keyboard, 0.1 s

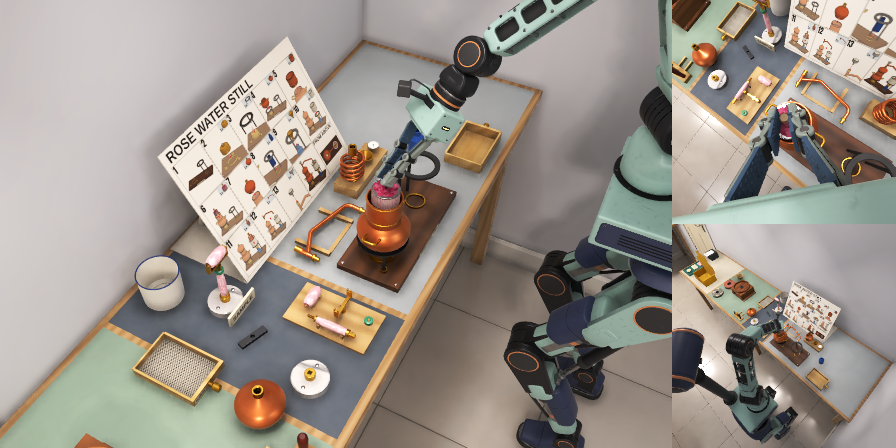R 91 911 972, -54 82 -19, -33 1 94, 13. Base. Camera 1167, -1 74 68, 100 1 0

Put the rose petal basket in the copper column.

> f6 x5
